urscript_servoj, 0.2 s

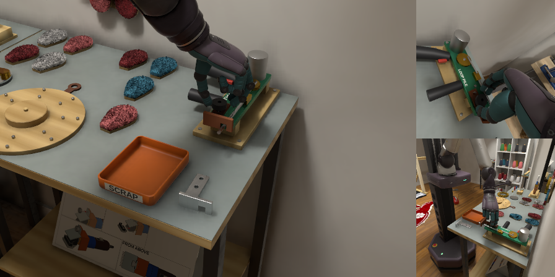R joints -5 42 -9 102 -68 17 102, 601 -81 84, 1 1 -100, 76 -65 0, 30, tips 15 24 124, 24 70 126, 6 69 125, -10 40 66, -22 39 59. Torso joints 713. Base. Camera 24 -483 519, 64 48 -60, 62 -79 4
servoj([-0.0791, 0.7283, -0.1616, 1.7750, -1.1820, 0.3037, 1.7811])
rq_move(174)
set_thumb([0.015, 0.024, 0.124])
set_index([0.024, 0.070, 0.126])
set_middle([0.006, 0.069, 0.125])
set_ring([-0.010, 0.040, 0.066])
set_little([-0.022, 0.039, 0.059])
set_torso([0.713])
set_base([0.000, 0.000, 0.0000])

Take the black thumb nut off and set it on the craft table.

servoj([-0.1309, 0.8169, -0.1176, 1.5855, -0.8377, 0.7588, 1.9565])
set_thumb([0.015, 0.025, 0.125])
set_ring([-0.010, 0.040, 0.065])
set_little([-0.021, 0.039, 0.059])
